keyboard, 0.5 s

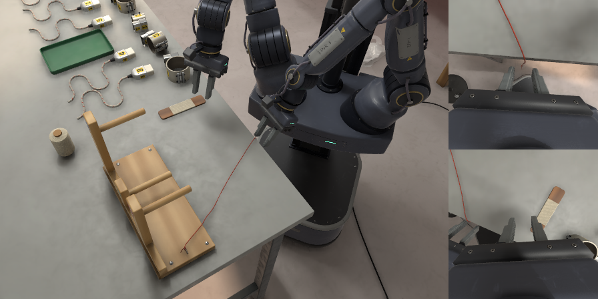R -53 831 800, -15 95 -27, -88 0 48, 32. L 127 948 726, -40 88 -24, -51 0 86, 34. Camera 1708, 1 81 58, 100 -1 0

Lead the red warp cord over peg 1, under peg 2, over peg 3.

L> a17 f31 s11
